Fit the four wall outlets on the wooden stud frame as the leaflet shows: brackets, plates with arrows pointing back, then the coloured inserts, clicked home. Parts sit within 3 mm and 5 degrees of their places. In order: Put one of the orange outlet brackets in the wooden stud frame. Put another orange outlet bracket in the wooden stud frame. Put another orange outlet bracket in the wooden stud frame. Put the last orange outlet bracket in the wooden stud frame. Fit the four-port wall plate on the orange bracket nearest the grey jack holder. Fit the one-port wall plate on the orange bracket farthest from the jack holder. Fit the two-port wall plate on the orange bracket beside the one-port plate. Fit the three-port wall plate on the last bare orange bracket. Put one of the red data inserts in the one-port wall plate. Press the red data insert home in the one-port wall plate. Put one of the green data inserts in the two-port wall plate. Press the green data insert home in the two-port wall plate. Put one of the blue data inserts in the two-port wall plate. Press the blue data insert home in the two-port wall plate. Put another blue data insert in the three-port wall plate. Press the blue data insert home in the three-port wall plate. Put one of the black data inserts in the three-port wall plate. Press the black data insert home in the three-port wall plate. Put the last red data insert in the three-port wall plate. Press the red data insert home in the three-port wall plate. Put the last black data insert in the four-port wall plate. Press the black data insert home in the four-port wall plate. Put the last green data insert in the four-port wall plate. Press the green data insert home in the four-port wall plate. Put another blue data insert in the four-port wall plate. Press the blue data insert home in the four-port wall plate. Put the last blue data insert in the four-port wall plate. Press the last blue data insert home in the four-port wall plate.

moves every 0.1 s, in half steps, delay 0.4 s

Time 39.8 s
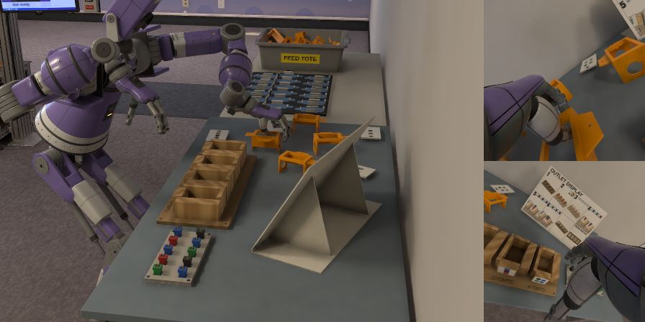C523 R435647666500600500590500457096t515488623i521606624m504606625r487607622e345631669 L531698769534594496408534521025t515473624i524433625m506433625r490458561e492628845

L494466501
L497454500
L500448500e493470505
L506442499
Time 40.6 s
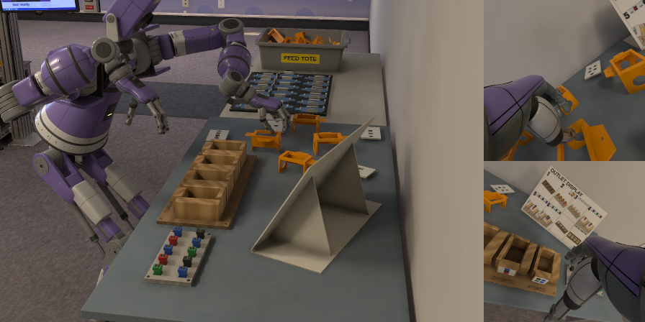C523 R435647666500600500590500457096t515488623i521606624m504606625r487607622e345631669 L530687769534594496408534521027t515474624i524432625m506432625r490460566e491624847

L500500500
L502486501503500512500
L503460502507502536500
L506454502507502549500
L503476500504502547500e494470495
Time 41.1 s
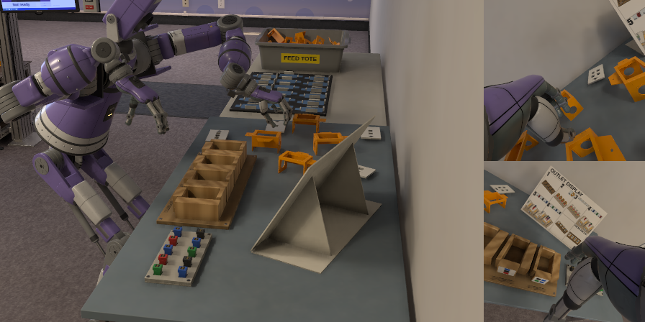C523 R435647666500600500590500457096t515488623i521606624m504606625r487607622e345632669 L531682769534594496408534521027t515474624i524432625m506432625r490460566e490621848

L500500500504502531500e499488492
hold
L500502500
hold
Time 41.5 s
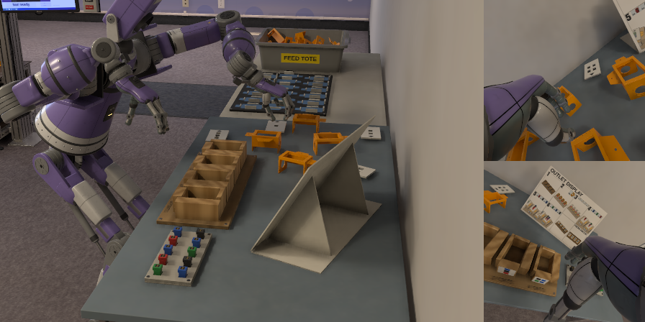C523 R435647666500600500590500457096t515488623i521606624m504606625r487607622e345632669 L531677769514599499404514523027t515474624i524432625m506432625r490460566e488616849

hold
L500532500
L500562500499500502500
L499574502
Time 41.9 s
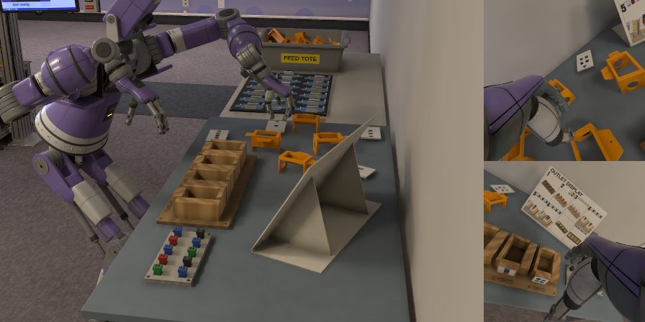C523 R435647666500600500590500457096t515488623i521606624m504606625r487607622e346632668 L531677769500600501403500524027t515474624i524432625m506432625r490460566e488615848

L500566500e508528493
L498552499e505516494
L500534500
L499518502
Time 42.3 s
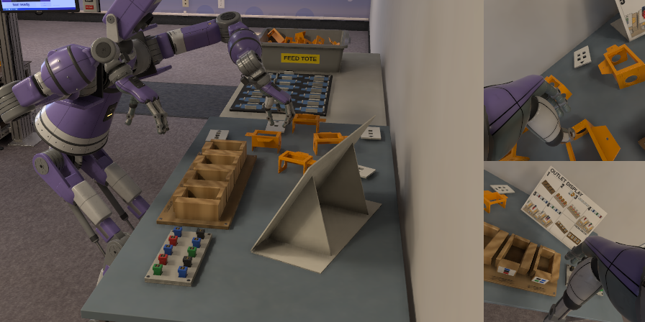C523 R435647666500600500590500457096t515488623i521606624m504606625r487607622e346632668 L531685769500600500403500524027t515474624i524432625m506432625r490460566e489618847

hold
L500500500
Lt500498500i500502500m500503500
Lt500496500i500505500m500505500
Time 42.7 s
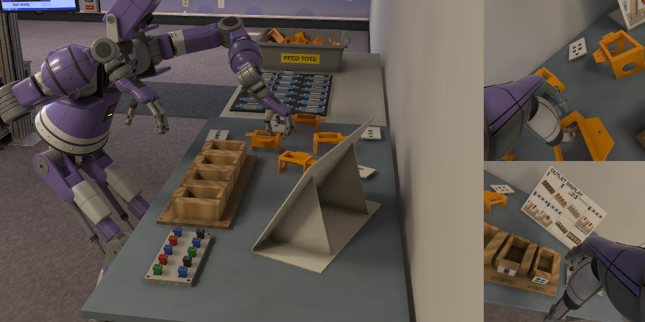C523 R435647666500600500590500457096t515488623i521606624m504606625r487607622e346632668 L530694769500600500403500524027t515474624i524432625m506432625r490460566e490622846

Lm500505500
Lt500497500i500505500m500505500
Lt500497500i500505500m500505500
Li500505500m500505500
Lt500497500i500505500m500505500
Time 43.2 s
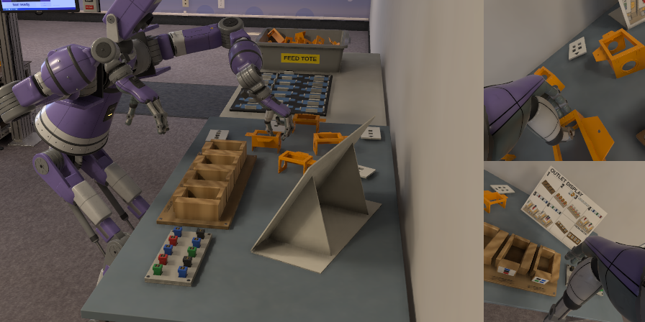C523 R435647666500600500590500457096t515488623i521606624m504606625r487607622e346632668 L530694769500600500403500524021t515472624i524435625m506436625r490460566e491623846

Lt500497501i500505500m500505500
Lt500497501i500505500m500505500
Lt500501500i500506500m500501500
Lt501493498i499503499m500503498
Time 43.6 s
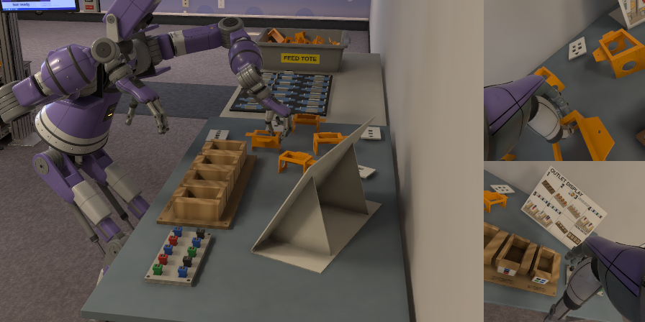C523 R435647666500600500590500457096t515488623i521606624m504606625r487607622e346632669 L530694769500600500403500524012t515469624i524441625m506441626r490460566e491622846

Lt501486495i498504497m500505496r500500497
Lt502480493i498505497m500508496
Li499507497r500500497
Li499508497r500500497
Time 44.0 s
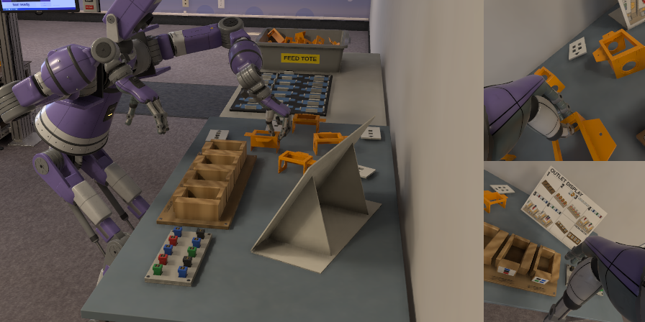C523 R435647666500600500590500457096t515488623i521606624m504606625r487607622e346632669 L530694769500600500403500524009t515469625i524446626m506445626r490460566e491622846

Lt501484495i498509497m499509496
L500498500r500500497
L500488500
L500474500t502483494m499508496r500499497
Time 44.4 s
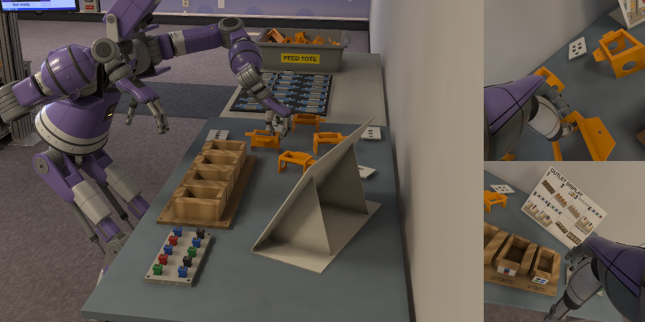C523 R435647666500600500590500457096t515488623i521606624m504606625r487607622e346632669 L530694769500600500403500524006t515466624i524444625m507445625r490460562e491623846

L500456500
L500446500
L500460500i499508497r500499498
hold
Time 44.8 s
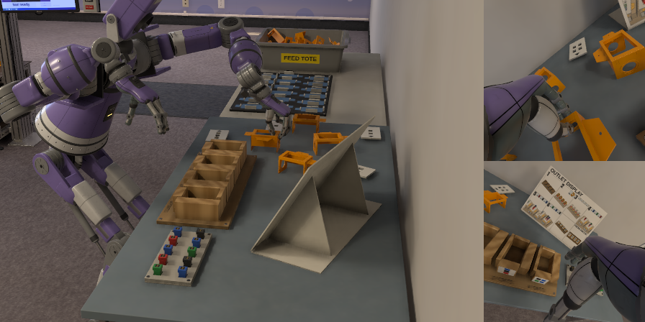C523 R435647666500600500590500457096t515488623i521606624m504606625r487607622e346632668 L530693769500600500403500524006t515466624i523445625m507445625r490460559e490622846

L500498500
Lr500499500
L500494500
L500468500
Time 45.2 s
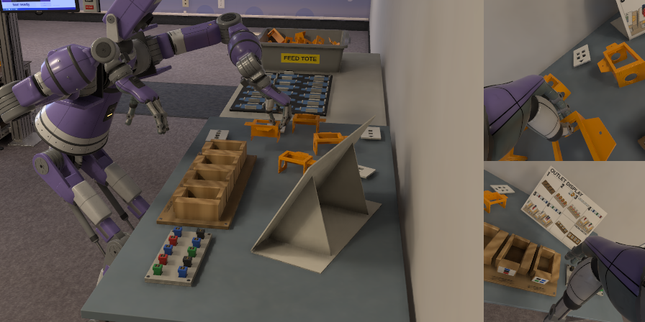C523 R435647666500600500590500457096t515488623i521606624m504606625r487607622e346632669 L530685769500600500403500524006t515466624i524445625m507445625r490458556e489619847

L500440497e492468501
L495424493500498500500e490462500
L487424487e491462493
L470440474e493464479
